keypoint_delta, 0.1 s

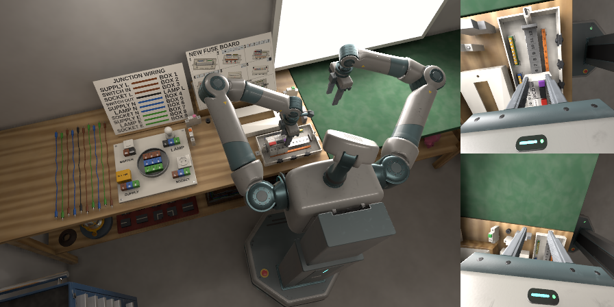R 434 1195 918, 0 100 0, 25 0 -97, 56. L 224 1325 774, 0 100 1, 25 1 -97, 44. Base. Camera 1408, -3 88 47, 100 3 0

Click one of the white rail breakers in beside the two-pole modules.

R500500501500501499500501499 L499520500498499508503500489 B500500500
